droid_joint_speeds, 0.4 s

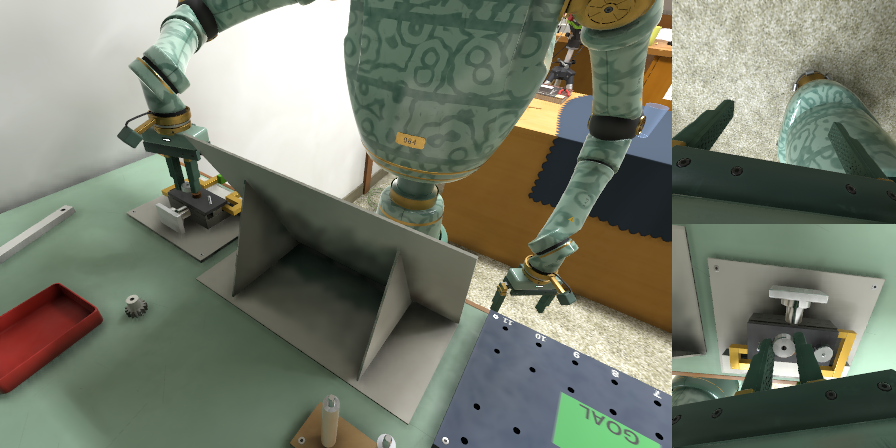R joints 40 65 -52 107 97 -100 -125, 401 -371 895, 0 0 -100, 20 -98 0, 24. L joints -33 25 -12 87 30 -52 57, 79 334 587, 0 0 -100, 51 -86 0, 110. Torso joints 382. Base. Camera 812 156 1277, -72 -34 -61, -45 89 4

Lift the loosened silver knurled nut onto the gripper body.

[0.11, 0.00, 0.02, -0.48, 0.08, 0.08, 1.46, 1.00, 0.00, 0.00, 0.00, 0.00, 0.00, 0.00, 0.00, 0.00, 0.000, 0.000, 0.000, 0.000]
